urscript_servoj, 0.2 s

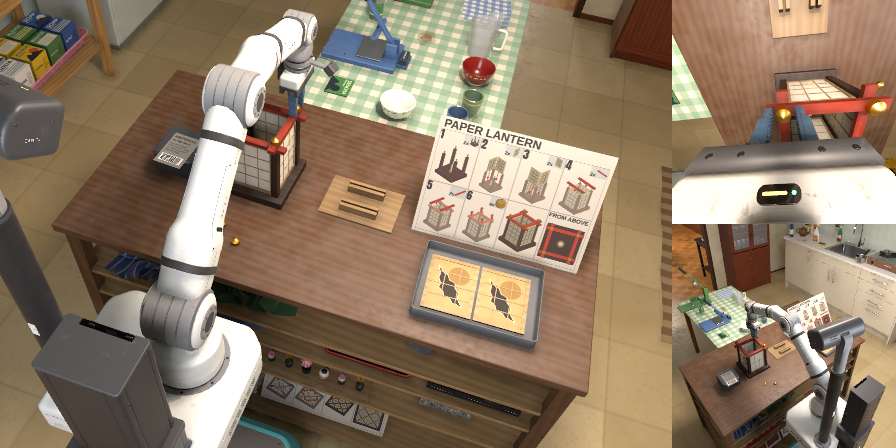R joints -2 43 66 0 71 -87, 721 21 222, 0 1 -100, -100 2 0, 31. Torso joints 490. Base. Camera -476 -407 1282, 63 16 -76, 31 -95 6
servoj([-0.0297, 0.7442, 1.1527, 0.0056, 1.2473, -1.5217])
rq_move(182)
set_torso([0.490])
set_base([0.000, 0.000, 0.0000])

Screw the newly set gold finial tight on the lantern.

servoj([-0.0307, 0.7438, 1.1519, 0.0016, 1.2456, -1.9110])
